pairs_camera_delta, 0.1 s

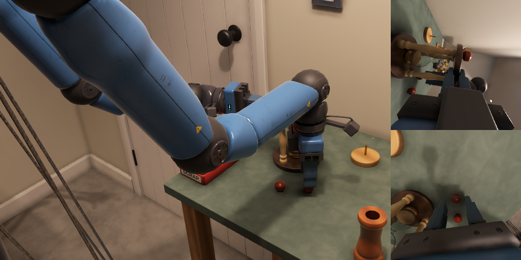R 258 103 1063, 12 85 52, -8 53 -84, 42. L 193 -55 1142, 89 14 -43, -12 -84 -52, 13. Base. Camera 718, -12 -84 -52

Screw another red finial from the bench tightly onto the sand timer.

R: position x=+0 y=+4 z=+2 rotation rx=+0.0 ry=+0.1 rz=+0.1 | L: position x=+0 y=+0 z=+0 rotation rx=-0.1 ry=+0.0 rz=+0.0 grip=-13 | base forward=+0 left=+0 turn_left=+0.0
